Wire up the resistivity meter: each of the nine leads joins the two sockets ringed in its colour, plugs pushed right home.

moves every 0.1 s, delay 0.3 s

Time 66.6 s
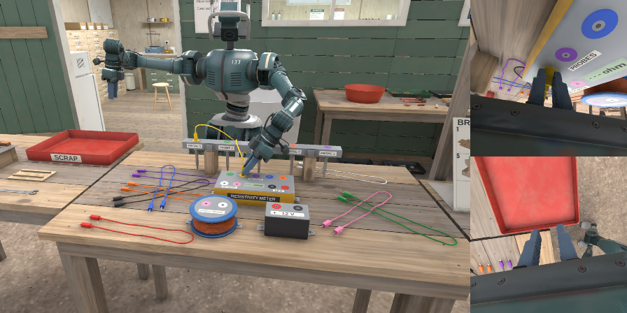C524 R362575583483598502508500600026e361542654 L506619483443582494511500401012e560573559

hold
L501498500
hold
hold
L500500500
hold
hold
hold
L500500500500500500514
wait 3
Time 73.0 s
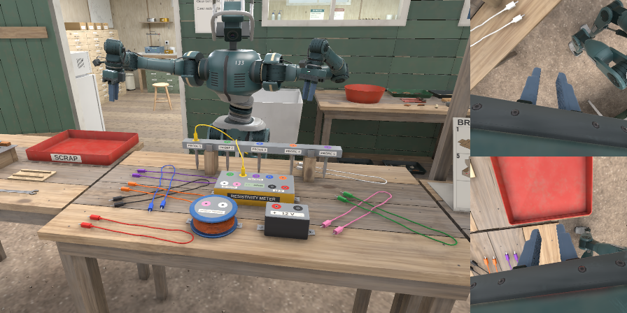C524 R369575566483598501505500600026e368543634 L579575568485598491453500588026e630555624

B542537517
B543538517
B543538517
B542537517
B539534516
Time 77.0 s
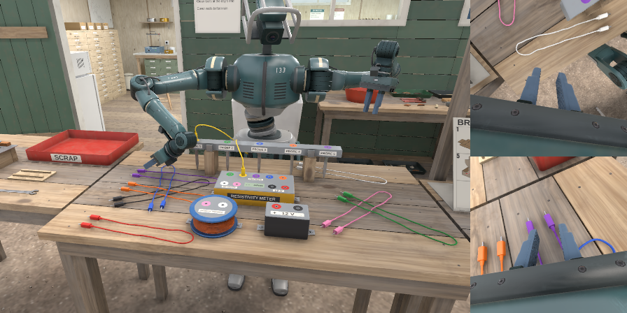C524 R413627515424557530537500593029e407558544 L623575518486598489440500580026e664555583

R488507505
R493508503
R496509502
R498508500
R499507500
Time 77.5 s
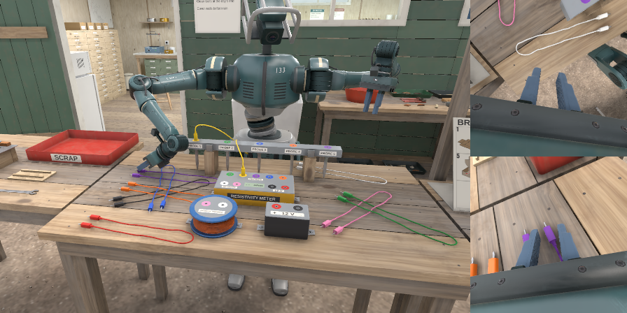C524 R405631518424557530537500593029e405559550 L623575518486598489440500580026e664555583

hold
hold
R500501500500500500471
hold
hold
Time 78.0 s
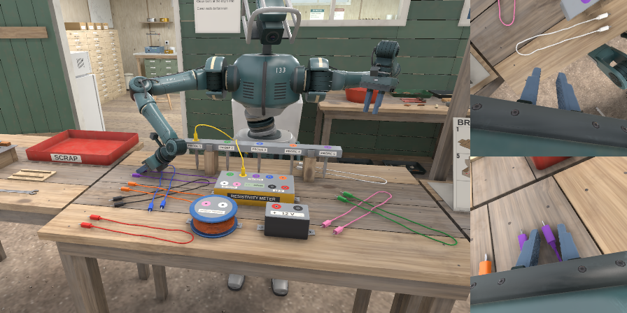C524 R404634519424557530537500593029e405560549 L623575518486598489440500580026e664555583

hold
hold
hold
hold
hold
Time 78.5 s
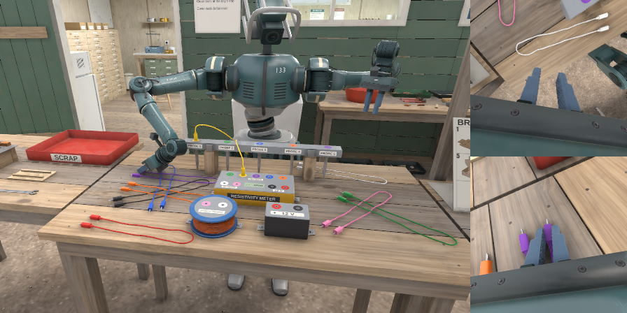C524 R404634518424557530537500593012e405560549 L623575518486598489440500580026e664555583

R494498505
R487493511
R476484518
R472474523e485486541
R485461519e487485538
R505453509e495485524
R526455495500498499500e502477496
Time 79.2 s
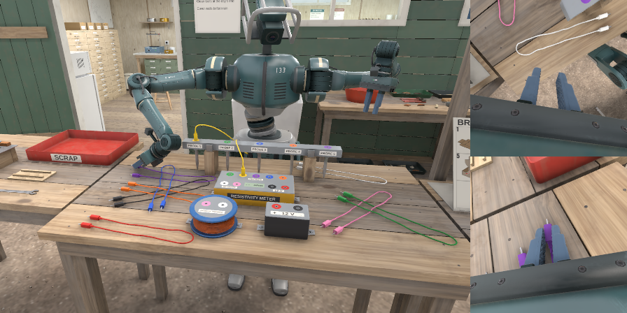C524 R395628525424558530537500593012e400556561 L623575518486598489440500580026e664555583

R541462485499496497500e508467475
R548468479498492492500e509469475
R551473477497487487500e508477482
R552478475496483482500e507483488
R553482474496481480500e506486490
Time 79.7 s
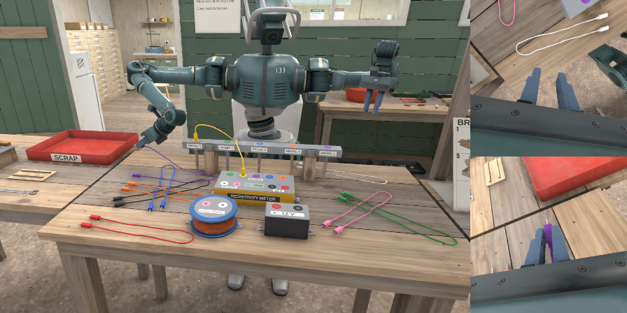C524 R409606523426563524530500595012e401544560 L623575518486598489440500580026e664555582

R553485475498480478500e506487492
R555485475500478477500
R554487476501477476500
R554488477503477476500
R554490478506477476500
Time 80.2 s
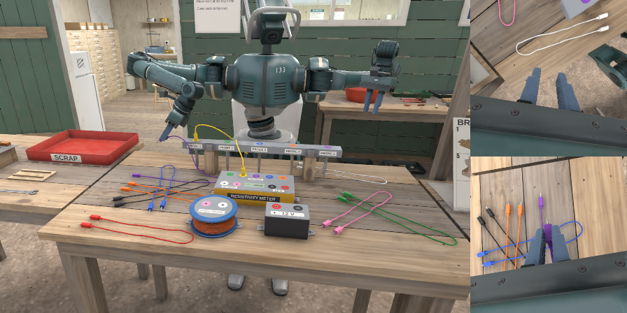C524 R437596510450586498495499600012e404536555 L623575518486598489440500580026e664555583

R554490479508477476500e510494482
R553491480509477477500
R554492481511477477500
R554494481513477479500
R553495482514477481500
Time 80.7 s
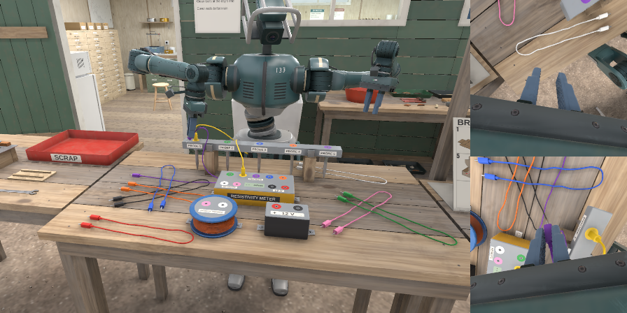C524 R465591499492600497454499589012e409533547 L623575518486598489440500580026e664555583

R553497482515478482500
R553500482516479484500
R553505482516480487500
R552512482515482489500
R547523483514485491500
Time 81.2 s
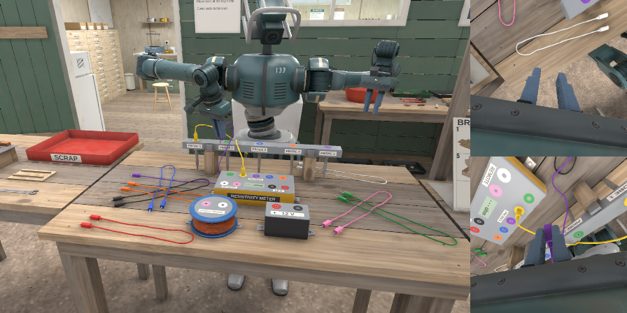C524 R493589489521594528421499562012e426538525 L623575518486598489440500580026e664555583

R541532484511488493500
R528539489506493496500
R516540493
R506531496
R501520498
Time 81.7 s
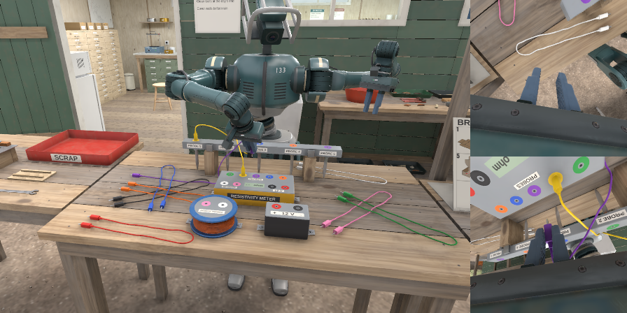C524 R517602482524580555408500539012e454552508 L623575518486598489440500580026e664555583

R500510500500500501500
hold
R500500500
hold
hold
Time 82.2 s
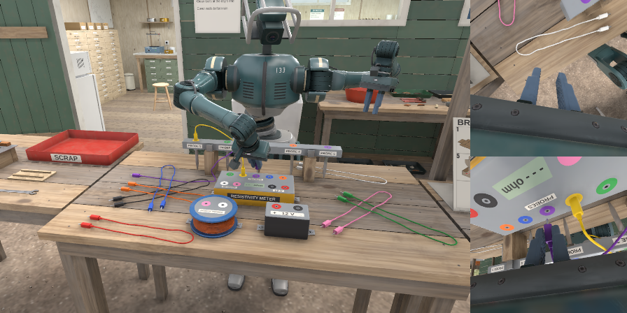C524 R519612481523580555408500539012e457557508 L623575518486598489440500580026e664555583

hold
R499501500
R498503500
R498505500
R499506500500500499500
R499506500
R500506500
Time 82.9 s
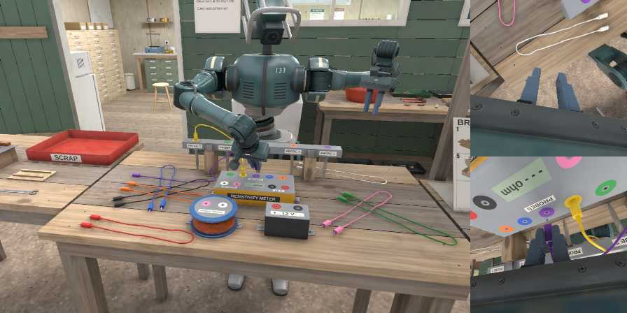C524 R518613481523581555408500539012e457558508 L623575518486598489440500580026e664555583

R500506500
R500506500
R500506500
R500506500
R500507500
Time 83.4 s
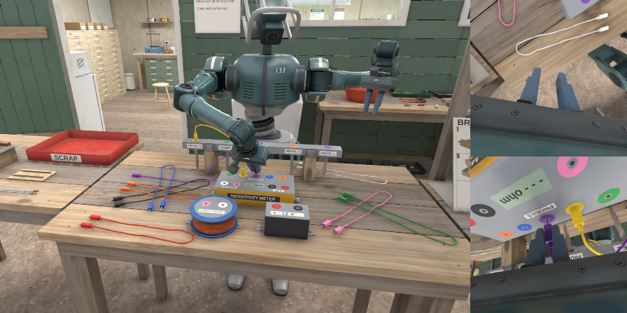C524 R518616481524580555408501539012e457559508 L623575518486598489440500580026e664555583

R500508500
R500508500
R500510500499500501500
R500512500
R500514500
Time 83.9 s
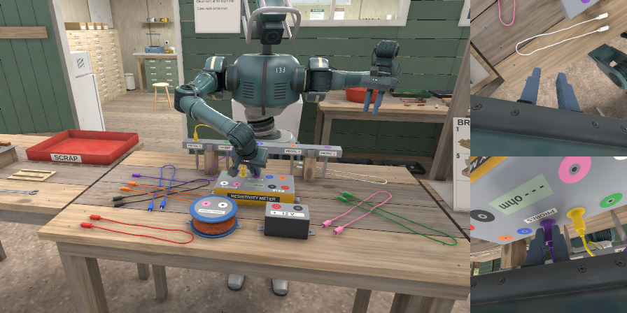C524 R518617481524580555408501539012e457561508 L623575518486598489440500580026e664555583

hold
hold
R500505500
R500500500
R500499500
hold
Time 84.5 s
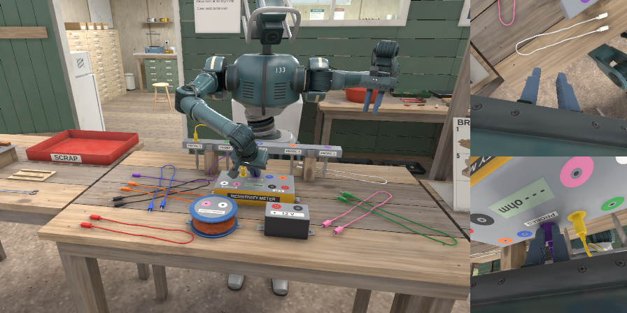C524 R518618481524580555408501539012e457561508 L623575518486598489440500580026e664555583

hold
hold
R500499499500500500514
hold
hold
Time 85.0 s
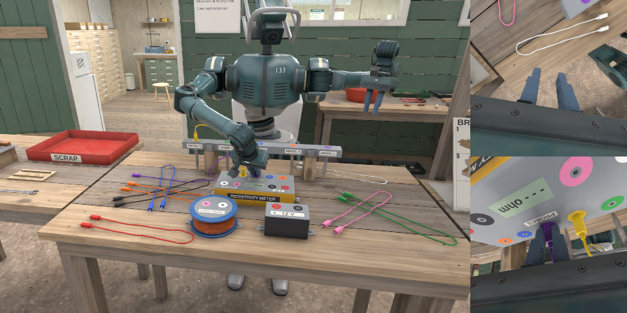C524 R518618481523581554408500539012e457561508 L623575518486598489440500580026e664555583

hold
hold
hold
R499493499
R497484496499500500500
R491471490495498502500e496477500
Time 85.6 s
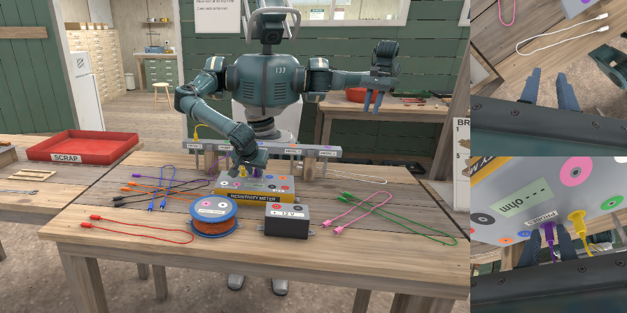C524 R518618480523581554408500539026e457561508 L623575518486598489440500580026e664555583

R483463487489496504500
R469467486482495507500
R456478486478494508500
R448492488475492508500
R447503491473491508500
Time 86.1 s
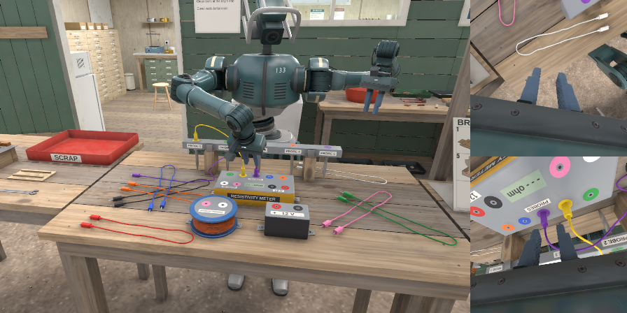C524 R510604475516590542406501535026e451548509 L623575518486598489440500580026e664555583

R447510492471491508500
R450512492470492507500
R452514493470492506500
R452515494470491505500
R453515494471491504500e459511546
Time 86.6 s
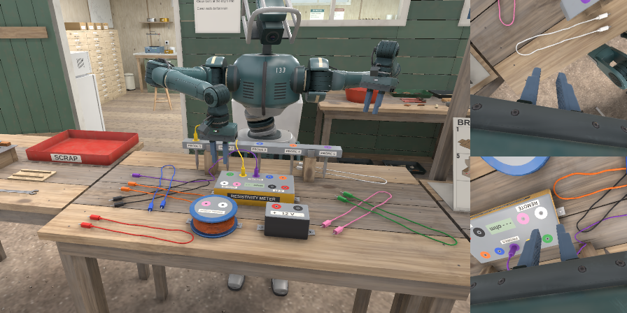C524 R482605469499600492402501520026e426540524 L623575518486598489440500580026e664555583

R453516494472492503500e463516549
R452518494473493502500e467523552
R452521495476494501500e473526551
R459523496483495501500e485520535
R468525495490497501500
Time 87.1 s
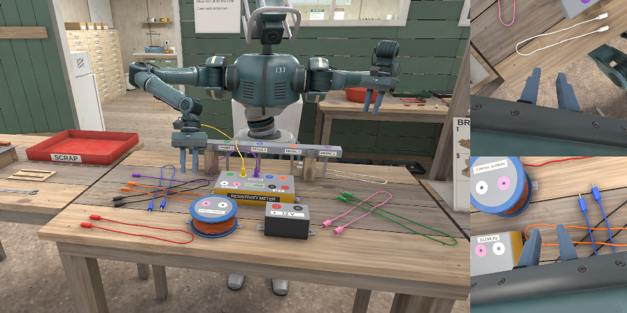C524 R456613466498582442400501504026e405548549 L623575518486598489440500580026e664555583

R481521495
R492516497
R498507498
R500502499
hold
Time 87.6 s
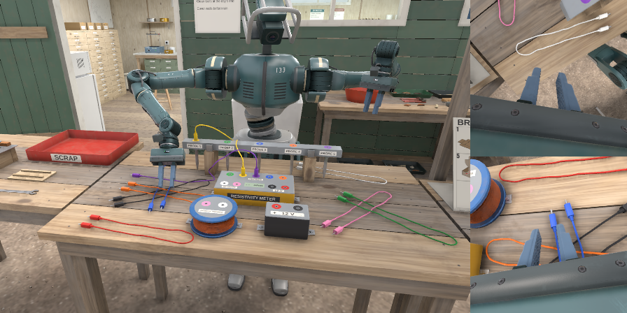C524 R442625464501571429400500499026e401555559 L623575518486598489440500580026e664555583

hold
R498503496500500500497
R496506491
R496509487
R497511485500501500500
R498511486
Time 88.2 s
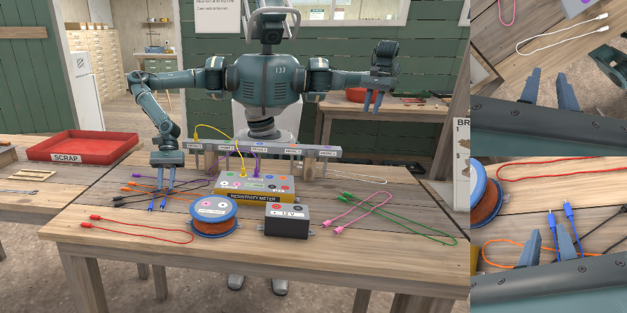C524 R441626462501571429400500499023e401556557 L623575518486598489440500580026e664555583

R499509488
R499508493
R499508497
R500508498
R500507499501500500500
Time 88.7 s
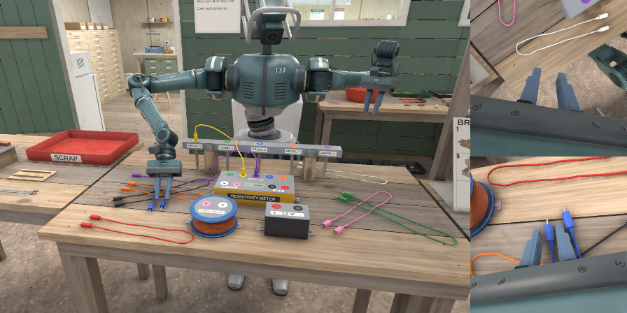C524 R440632455501571429400500500023e404558551 L623575518486598489440500580026e664555583

R500504499
hold
hold
R500501500500500500477
hold
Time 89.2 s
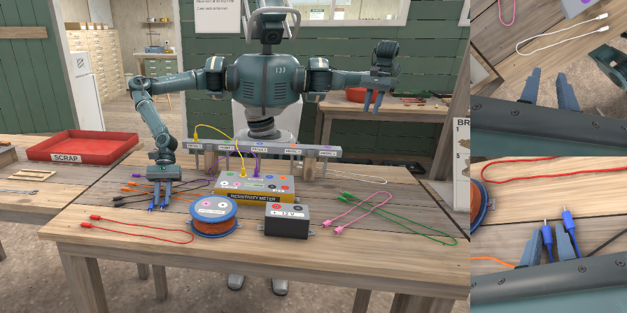C524 R440635455500571430400500500023e405560550 L623575518486598489440500580026e664555583

hold
hold
hold
hold
R502493500
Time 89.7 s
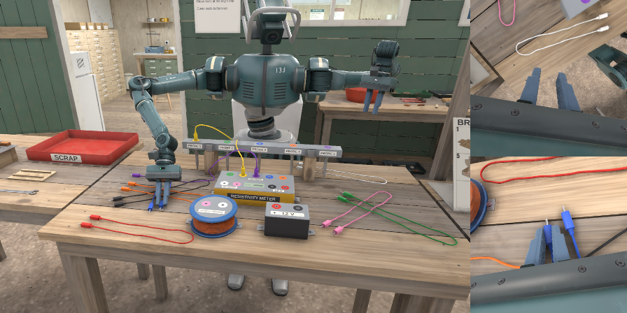C524 R440635455500571430400500500012e404560550 L623575518486598489440500580026e664555583

R504483500e499487500
R511468501504501500500e500479496
R521459505510503500500e505473491
R533457508517505500500
R542461511522506499500
R547467513526506498500
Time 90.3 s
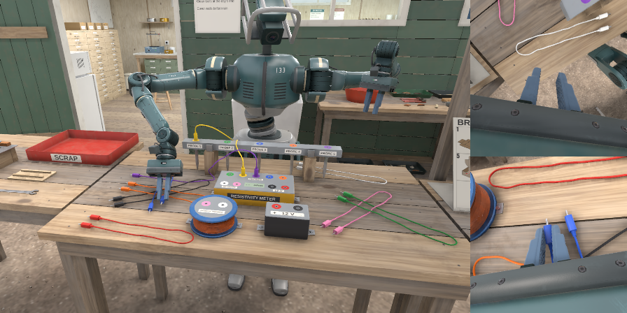C524 R443625455500574433400500501012e405552549 L623575518486598489440500580026e664555583

R549471514529507498500
R551475515530507497500
R553477516531507495500
R554480516531508494500
R556482516531508493500e549497466
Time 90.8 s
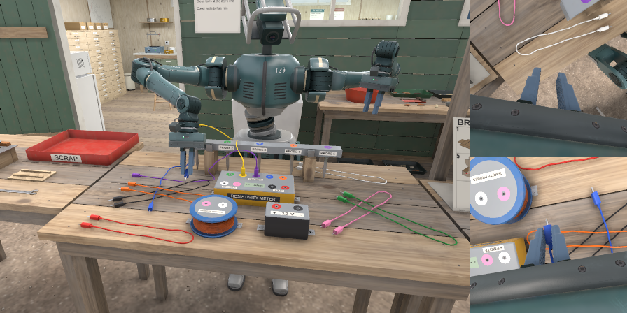C524 R466607462496596471401500513012e420538530 L623575518486598489440500580026e664555583

R557484517530508493500
R558485516529508492500
R559490515527507491500
R560496514526507491500
R559508513523507492500
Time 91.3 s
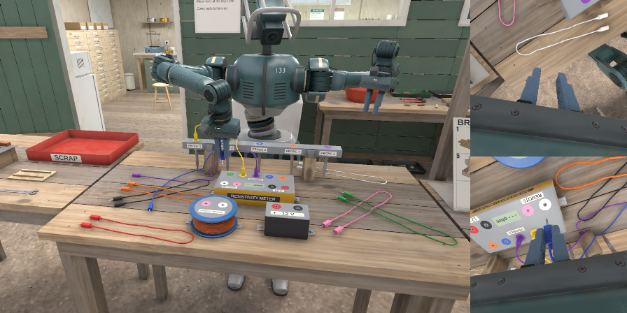C524 R496596471507596527404500527012e446538513 L623575518486598489440500580026e664555582

R553521512519506492500
R536532508513504494500
R519538504507502497500
R508532501502501499500
R502520500
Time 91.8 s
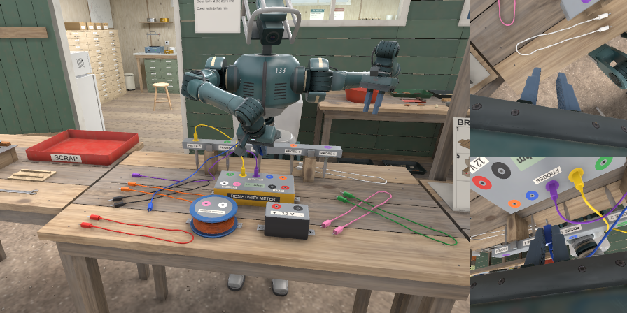C524 R526600479526574562407500538012e470554506 L623575518486598489440500580026e664555582

R500509499
hold
hold
hold
hold
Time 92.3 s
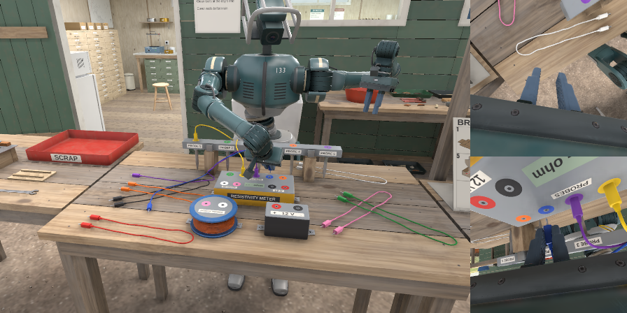C524 R530612479528571564408500539012e473560506 L623575518486598489440500580026e664555583

hold
hold
R499501500
R498503501
R498505501
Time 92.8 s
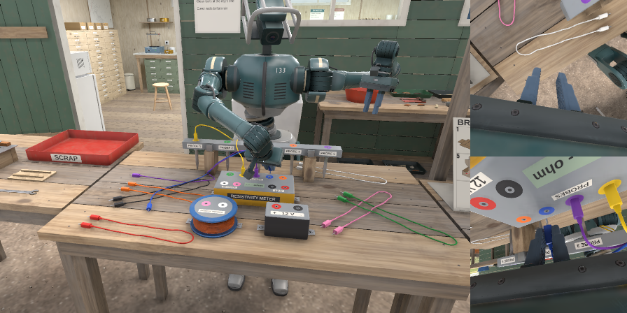C524 R530612479527571564408500539012e473560506 L623575518486598489440500580026e664555583

R499506501
R500506500
R500506500
R500506500
R500506500
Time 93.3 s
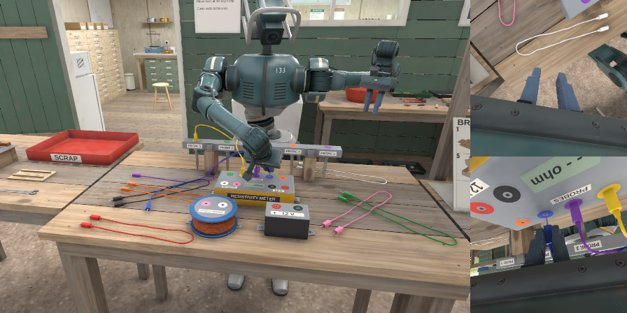C524 R529614480527571564408500539012e473561506 L623575518486598489440500580026e664555583

R500506500
R500506500
R500508500
R500508500
R500509500
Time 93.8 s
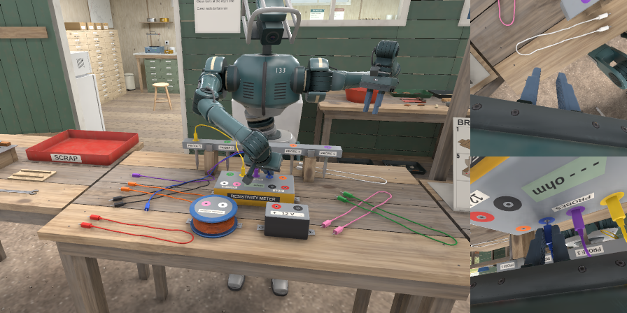C524 R529617479528571564408500539012e474563506 L623575518486598489440500580026e664555583

R500511500
R500512500
R500512500
hold
hold
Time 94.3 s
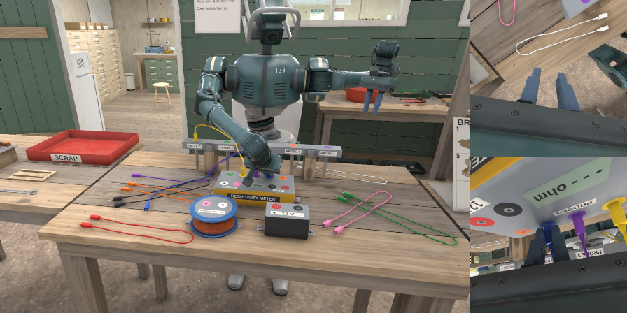C524 R529619479528571565408500539012e475564506 L623575518486598489440500580026e664555583

hold
R500505500
R500500500
R500499500
hold
hold
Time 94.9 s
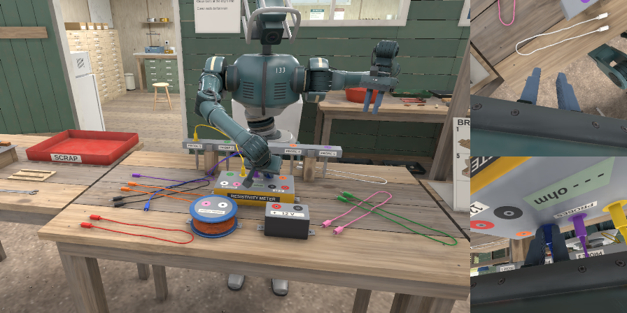C524 R529619479528571565408500539012e474564506 L623575518486598489440500580026e664555583

hold
R500499500500500500514
hold
hold
hold
hold
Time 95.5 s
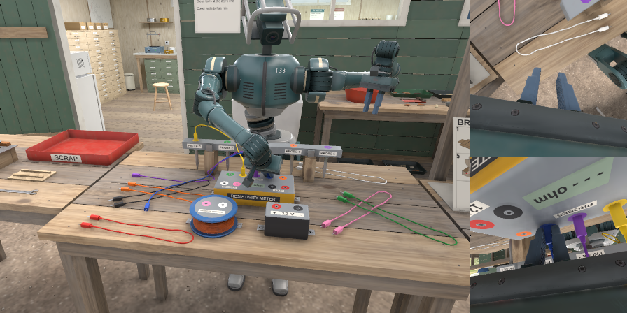C524 R529619479527572564408500539016e474564506 L623575518486598489440500580026e664555582

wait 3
R499493498
R496484495500501500500
R490471490496504502500
R482463487492507504500
R468466488488512507500
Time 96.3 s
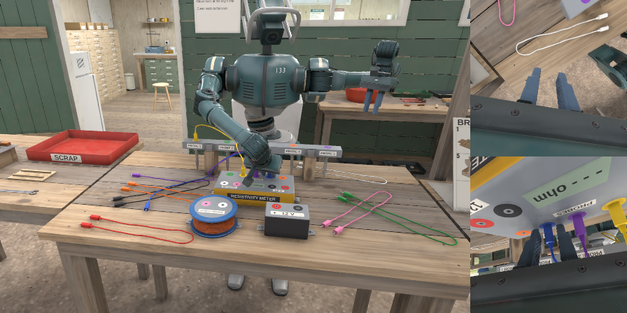C524 R529617479527572564408500539026e473562506 L623575518486598489440500580026e664555583

R456476492484516510500
R449489497482519512500e435464522
R448499500481520514500e443466527
R448505502482521517500
R450508503484521519500
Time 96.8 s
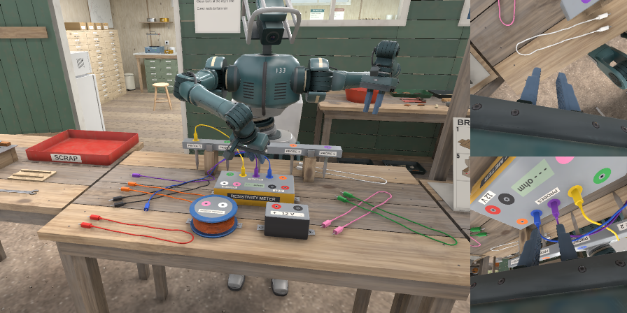C524 R513601473529587541418500558026e447544511 L623575518486598489440500580026e664555583

R449509503485521521500
R450510504486521522500
R449510505488522524500
R449510506490523525500
R449510507492523526500e501494502
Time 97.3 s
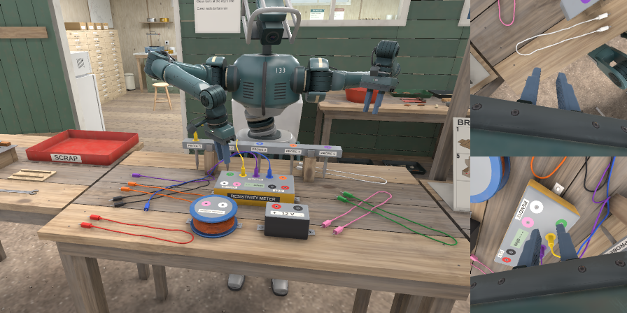C524 R485605474505600503447500585026e429530525 L623575518486598489440500580026e664555583

R449510509494522526500e500506497
R447511510496522526500e497519494
R447511511498522526500e498522492
R447512513501521526500e503518491
R447512514503520524500
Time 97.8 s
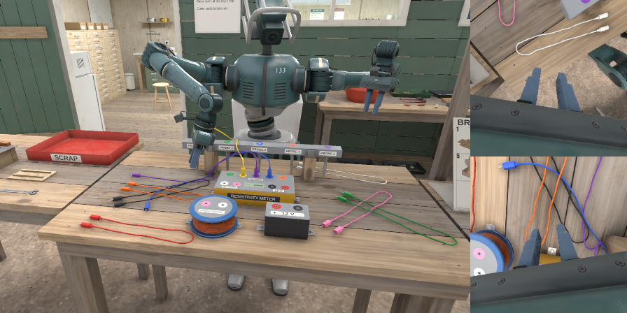C524 R457610478458591494486500599026e428530526 L623575518486598489440500580026e664555583

R445515514504518522500
R446517514504515519500e495526497
R453520512503510513500e489526503
R463521510501505506500e486524507
R477518506e488520507
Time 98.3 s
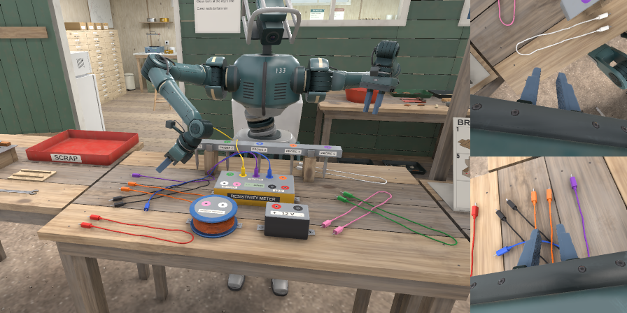C524 R428617484425564518523500597026e428541522 L623575518486598489440500580026e664555583

R489514503500500500500
R496508501
hold
hold
R495502501
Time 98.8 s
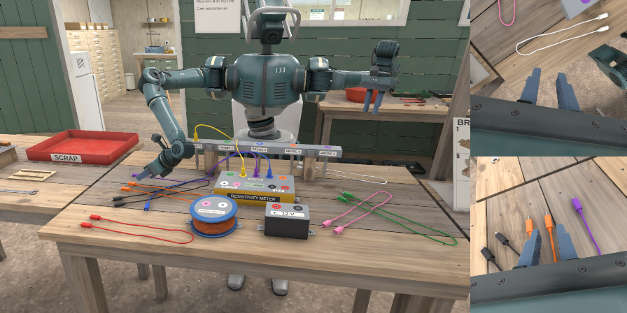C524 R413626488422557525530500595026e423549525 L623575518486598489440500580026e664554583

R489504503e492506507
R484507505500499500500e488509511
R481508505e488509511
R483507504e491506509
R487507504e493506506
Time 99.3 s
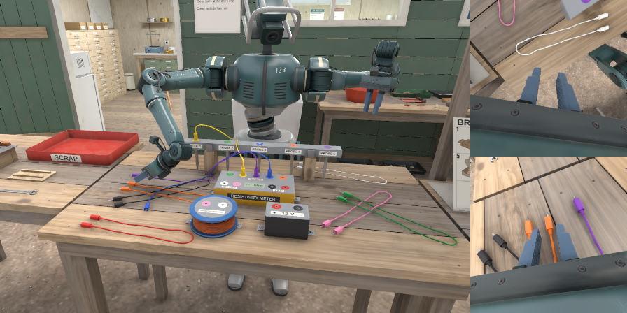C524 R410628489422557525530500595026e420552527 L623575518486598489440500580026e664555582

R493508503e495510506
R497508501e498511502
R498508501
R499507500
R499504500
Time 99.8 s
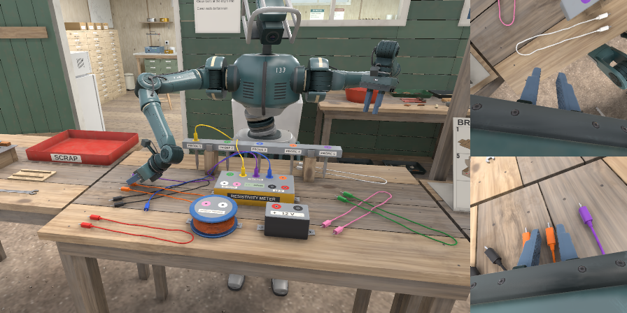C524 R404632491422558524529500596026e417556531 L623575518486598489440500580026e664555583

hold
R500501500500499500474
hold
hold
hold
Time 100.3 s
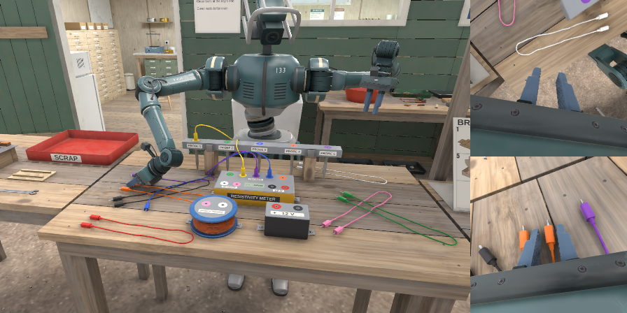C524 R403634491422557524529500596026e417557531 L623575518486598489440500580026e664555583

hold
hold
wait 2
R501493501
R504483500
R515470497499498498500
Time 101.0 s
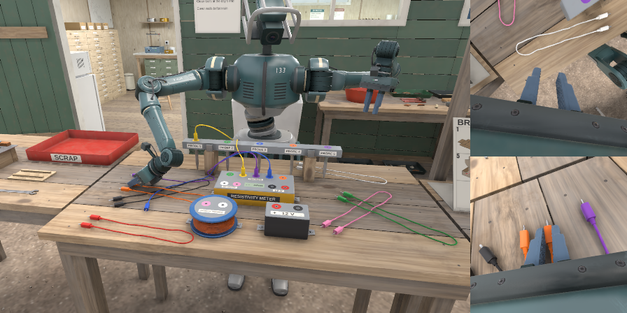C524 R403634491421557523528500596012e417557531 L623575518486598489440500580026e664555583

R528462495499495495500
R541462492498491490500
R549466490497488486500
R554472490498485483500e500480503
R556476490499483481500e501483502
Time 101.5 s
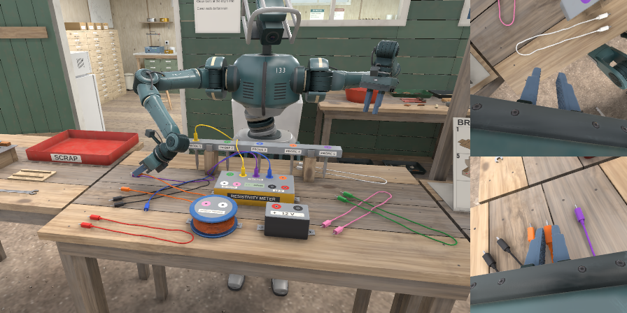C524 R414619489425564516521500598012e415549533 L623575518486598489440500580026e664555583

R558480490500481479500e502486501
R559482490501480478500
R560484491503479477500
R560486491505479477500
R560487492506479477500
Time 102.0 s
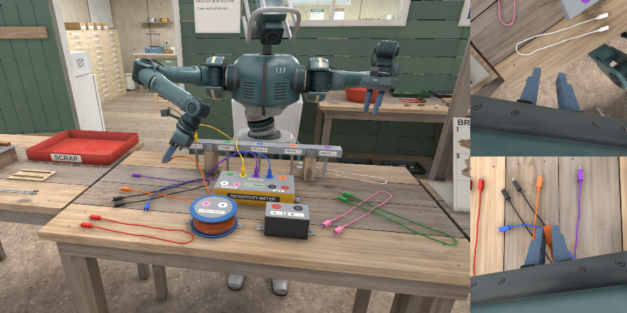C524 R445606484450587494488500599012e416540534 L623575518486598489440500580026e664555583

R560488493508479477500
R560489495510479478500
R560489495512478479500
R560490495513479481500e527505475
R560491496514480482500
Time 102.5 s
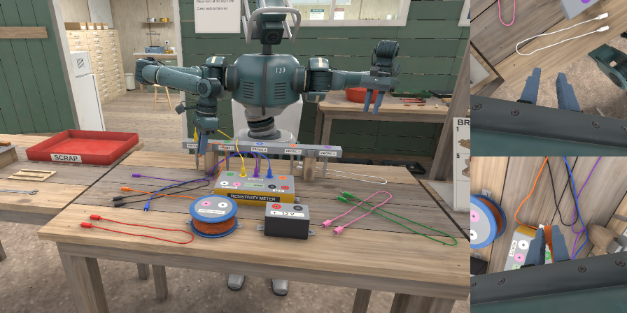C524 R477599481492600496450499587012e421541529 L623575518486598489440500580026e664555583

R560493497515480484500
R560494497516480485500
R561497497516482487500
R560502497515484490500
R557512497513485492500
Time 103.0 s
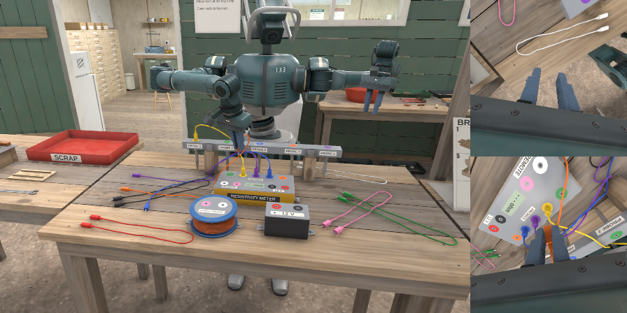C524 R510594479520594527421499561012e441546513 L623575518486598489440500580026e664554583

R552521496511488493500
R538531496507493496500
R522537497
R509532498
R502521499
